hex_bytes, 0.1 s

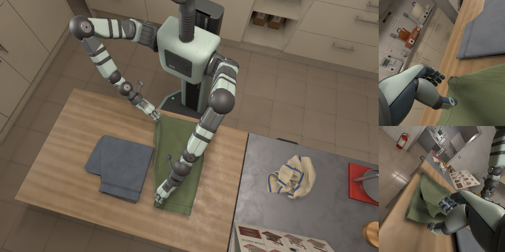R -151 1064 495, 22 97 -12, 78 -25 -57, 45, tips 12 11 104, 18 68 105, 3 68 105, -11 69 102. L -79 1045 111, 0 100 -8, 72 5 70, 50, tips 13 -8 105, 18 -70 105, 3 -71 105, -10 -71 102. Base. Camera 1142, 3 93 38, 100 -3 0

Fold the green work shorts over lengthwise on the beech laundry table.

80B7D582A8727DF83C71E8008008008008008008008008008008008007F68B57E77FC8177A560B800800800800800800800800800800800800800800800
